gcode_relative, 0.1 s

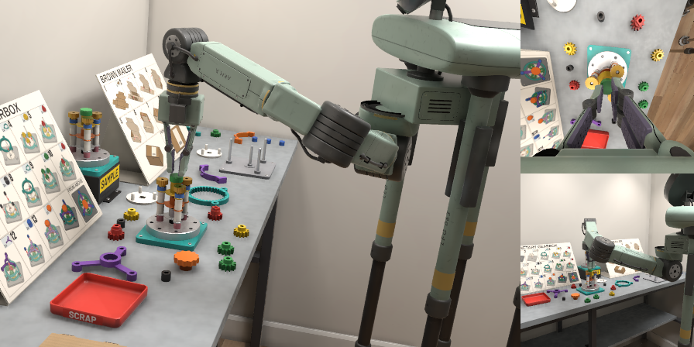R 684 -18 159, 0 0 -100, -94 35 0, 13. Base. Camera 951 1309 600, -30 -90 -31, -95 29 10

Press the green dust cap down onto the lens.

G91 G1 X0.0 Y0.0 Z-2.2
